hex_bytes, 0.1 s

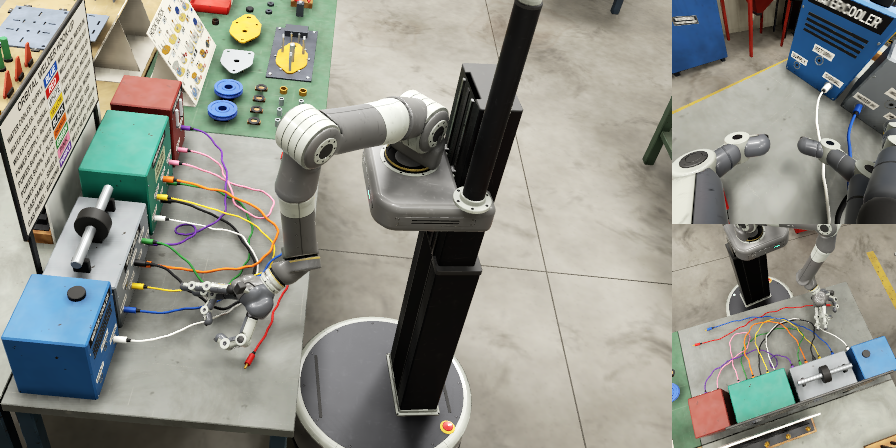R -164 1409 1133, -72 58 -39, -57 -17 80, 32, tips 0 -29 158, 30 125 157, 0 27 160, -30 125 157. Base. Camera 1490, 6 67 74, 100 -9 0

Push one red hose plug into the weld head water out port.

76476477F8BF7C8778C95800800800800800800800800800800800800800800800
